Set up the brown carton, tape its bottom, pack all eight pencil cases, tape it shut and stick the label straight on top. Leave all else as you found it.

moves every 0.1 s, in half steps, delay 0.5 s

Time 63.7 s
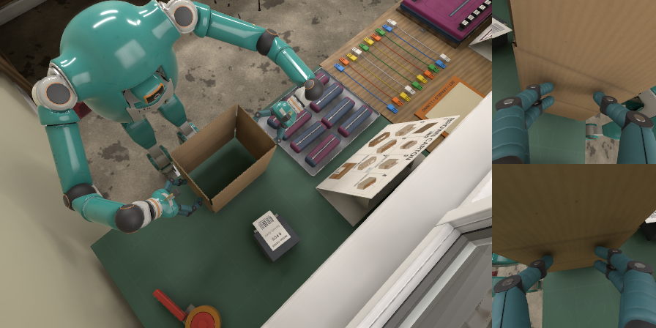C568 R449732318547571553558520421061t500460646i512538646m488538646e362728314 L506732370423546456436451559059t500538645i512462647m488462647e515718461

R511500511
Rt500499501 Lt500500501
hold
R510500509 L490502491t500499501
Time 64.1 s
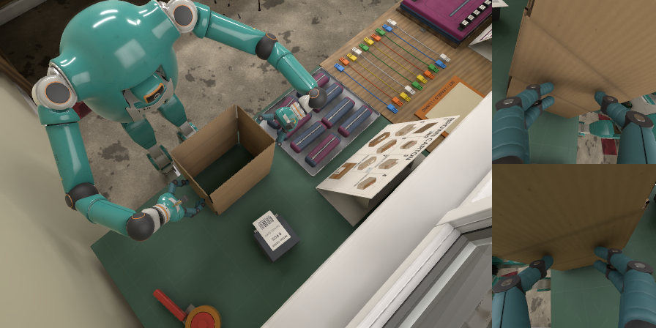C568 R450737319541569560556533424061t500460645i512538646m488538646e365727314 L506738370419542460442438553060t500540646i512462647m488462647e514719457

R502498501t500500501 L499502498
R492496492t500500502i500500501 L509500506
R482494483 L518498517t500499500
R474488483t500504500i500496500m500496500 L525486523502498492500t500496499i500504500m500504500
R466464503500502500500t500512499i500488499m500488500e464482486 L525442521504498462500t500488499i500512500m500512500
R461438531t500512498i500488499m500488500e454472479 L524394519507498427500t500488500i500512500m500512500
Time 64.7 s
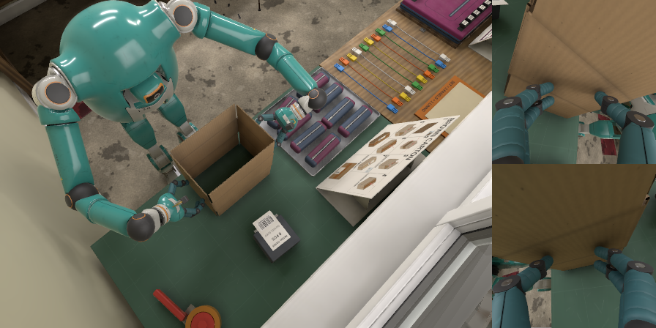C568 R449737319540569560556534424061t500460645i512538646m488538646e364727314 L506738370418542460442438553061t500540646i512462647m488462647e514719457

R457424545t500513499i500488500m500488500e461472483 L522372518509500411500t500488500i500513500m500513500
R457424546t500504499i500498500m500498500 L520376518513502410500t500496499i500504499m500504499
R459422545t500513497i500491498m500491498 L521374516517504413500t500486496i500511497m500511497
R462430542t500502500i500498500m500498500 L519386515519504420500t500496499i500503499m500503499
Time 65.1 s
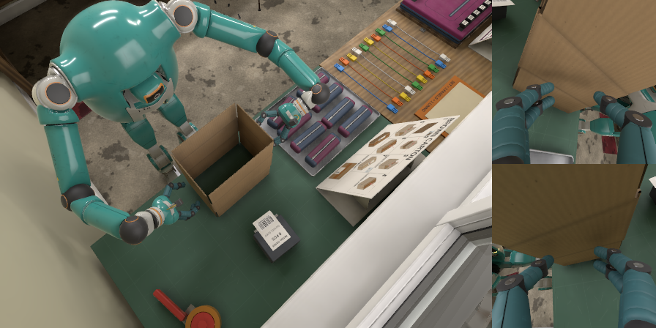C568 R445735317542569560554534423057t500462647i512536647m488536646e362727313 L510736374422547460438441552056t500537646i512464647m488464647e515718459

R477456525t500510497i500491498m500491498 L512426509511502449500t500489497i500509498m500509498
R492486508t500499502i500499501m500499501 L505474503505502483500t500503502i500499502m500499502
Rt500506499i500496499m500496499 Lt500496500i500503500m500503500
Rt500496502i500502501m500502501 Lt500505502i500497501m500497501
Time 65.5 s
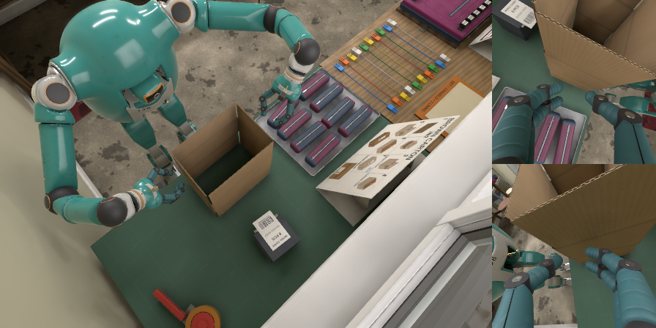C568 R437721325542569559554533423033t500474645i512525647m488525647e353721309 L515713377460585464415481550032t500525646i512476647m488476647e521694464

L498500499500500500500
hold
B496501495
B485504481
